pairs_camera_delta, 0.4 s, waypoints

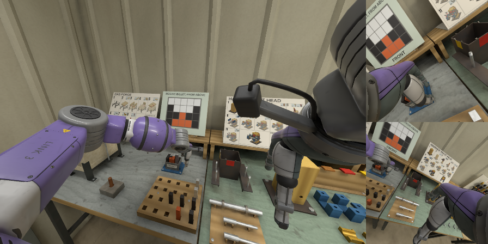R 163 112 213, 0 94 34, 49 -30 82, 96, tips 15 -12 123, 21 106 124, 4 106 125, -13 107 122. L 23 204 635, 0 91 41, -20 40 -89, 13, tips 15 -27 124, 15 -67 125, 7 -43 74, -10 -40 66. Base. Camera 1281, 0 -94 -34

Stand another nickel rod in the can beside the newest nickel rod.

R: position x=+0 y=+0 z=+0 | L: position x=+43 y=+31 z=-70 rotation rx=-1.6 ry=+1.1 rz=-0.1 grip=+1 thumb thumb_x=-1 thumb_y=+0 thumb_z=+0 index index_x=+0 index_y=+0 index_z=+0 middle middle_x=+0 middle_y=+0 middle_z=+0 ring ring_x=+0 ring_y=+0 ring_z=+0
